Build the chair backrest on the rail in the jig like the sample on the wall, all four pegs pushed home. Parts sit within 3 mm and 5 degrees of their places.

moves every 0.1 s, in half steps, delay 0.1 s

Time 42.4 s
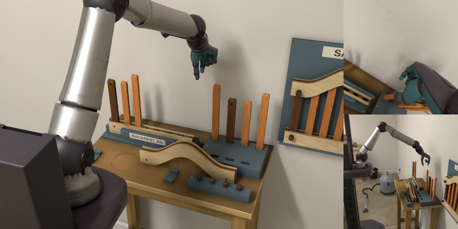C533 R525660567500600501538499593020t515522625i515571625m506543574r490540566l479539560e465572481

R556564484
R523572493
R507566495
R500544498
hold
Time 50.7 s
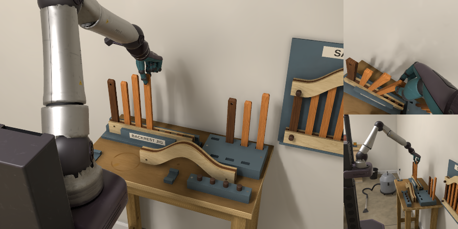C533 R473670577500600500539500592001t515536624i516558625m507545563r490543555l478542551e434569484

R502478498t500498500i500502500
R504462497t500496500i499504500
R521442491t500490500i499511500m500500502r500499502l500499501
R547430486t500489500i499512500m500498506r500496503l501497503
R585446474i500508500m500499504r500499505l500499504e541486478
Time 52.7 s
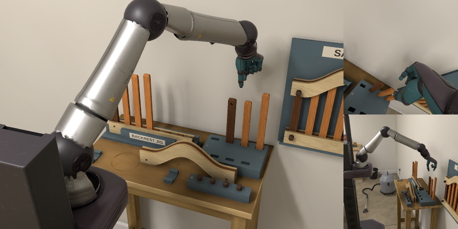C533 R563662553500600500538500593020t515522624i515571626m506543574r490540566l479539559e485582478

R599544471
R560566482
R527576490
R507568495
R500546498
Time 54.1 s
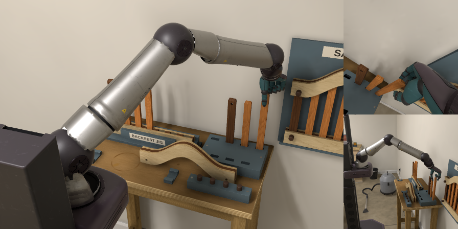C533 R574677550500600500538500593020t515522624i515571626m506543574r490540566l479539559e497594478

hold
hold
R498498500
hold
Rt501505500i500494500
R498500500
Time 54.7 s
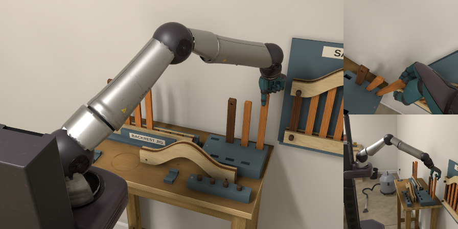C533 R574676551500600500538500593018t515523624i515570626m506543574r490540566l479539559e497594478

R498500502t500505500i500493500
R501502504t500504500i500493500
R501502504t499504500i500493500
R501502504t500504500i501493500
Rt500504500i501493500
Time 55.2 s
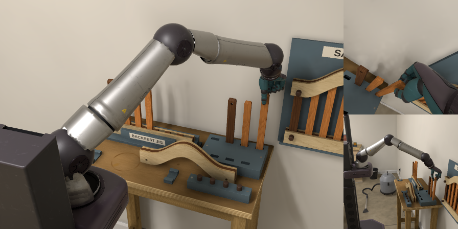C533 R574677551500600500538500593006t515531624i516559626m506543574r490540566l479539559e497595479

R498502500t500505500i501493500
Rt500503500
Rt500505498i501493497r500500499
R498498498t501511496i502488495m500500497r500500497l500501498
Rt502516494i503485493l501500497
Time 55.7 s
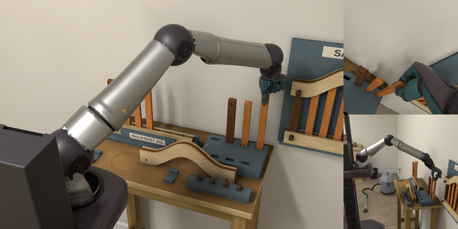C533 R574677552500600500538500593002t515532624i516555626m506543573r490540565l479539559e497596479

R498494498i502486494m500500497r500500497l501500497
R497480494i502485494m500500497r500500497l501500497
R495464491t502514496m500500497r500500497
R494438487m500500497r500500497l500500498
R494416485m500500497r500500497l500500498
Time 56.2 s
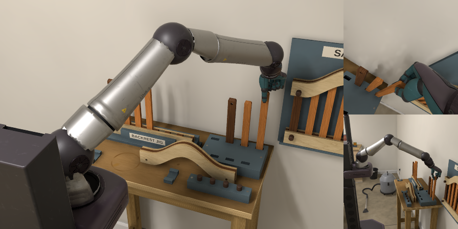C533 R574671551500600501538500593001t515533624i516555626m506544568r490540560l479539554e496593478

R486410468
R475416447m500500497r500501498l500501498
R463436438
R456458445m500500497r500501498l500501499e458438471
R448478471e460452485
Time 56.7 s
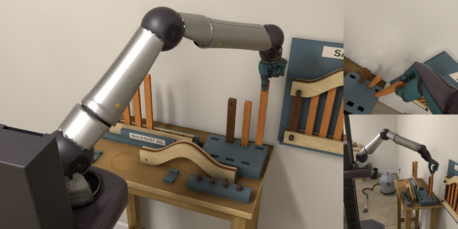C533 R568658541500600501538499593001t515533624i516554626m506544564r490541557l479540552e490581471

R441490496
R424496518m500501499r499501499l500501499
R407498529
R388498537
R377496543
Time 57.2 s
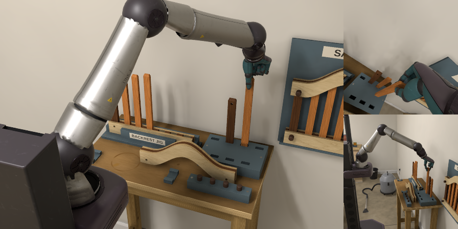C533 R554657545500600500538500593002t515533624i516554626m506545563r490542556l478541551e479573471

R367496546
R365496548502500500500
R363496549
R363496549504502497500
R363498549504502497500
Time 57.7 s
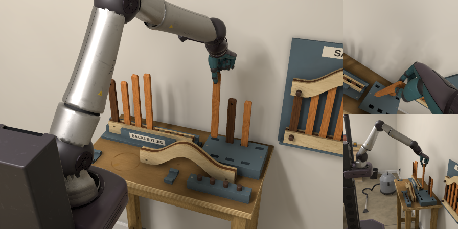C533 R527657555500600501538498592002t515533624i516554626m506545563r490542556l478541551e464565471

R363498549504502497500
R363496549504502499500
R367496548504502499500
R375502545e422496517
R385510542
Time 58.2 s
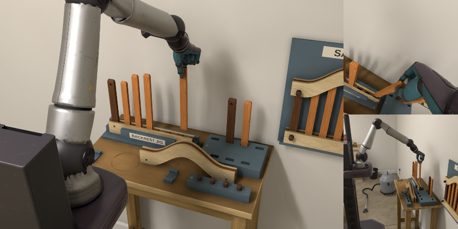C533 R500657565502600504539496592002t515533624i516554626m506545563r490542556l478541551e449562472

R404516535
R423520528
R446518519
R465516511
R482508504
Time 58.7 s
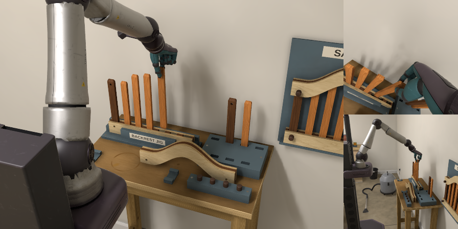C533 R485661571502600504540495592002t515533624i516554626m506545563r490542556l478541551e440564476

R492504501
hold
hold
hold
hold
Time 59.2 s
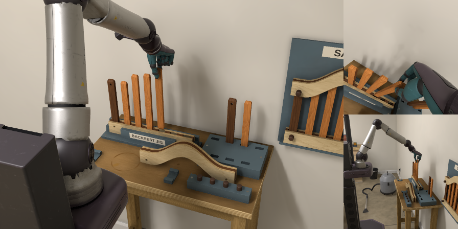C533 R483661572502600504540495592002t515533624i516554626m506545563r490542556l478541551e439564477

hold
R503498496
hold
hold
hold
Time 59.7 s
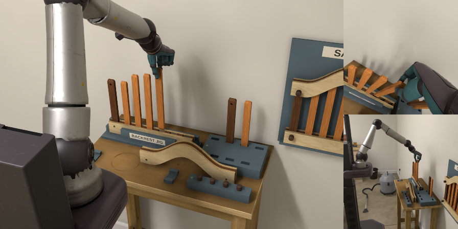C533 R484661572502600504539495592002t515533624i516554626m506545563r490542556l478541551e439564477

hold
R502500498
R499504496
R497508496
R497512496t502515495i502486495r500501500
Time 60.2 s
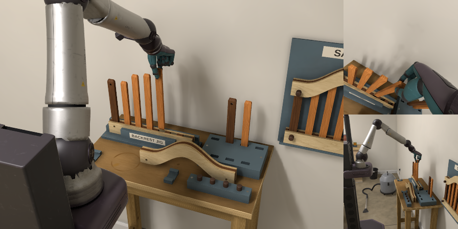C533 R484662572502600504539495592002t515533624i516554626m506545563r490542556l478541551e439564477

R500516498
R502520500
R502516500
hold
hold
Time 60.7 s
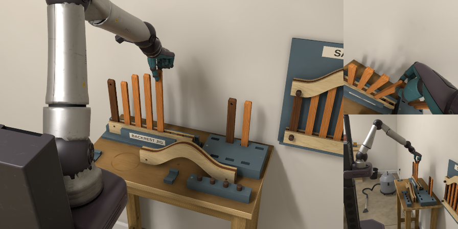C533 R483665572502600504539495592001t515534624i516555626m506545563r490543556l478541551e440565478

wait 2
R499490496
R499480496
R501478496
hold
R501492496
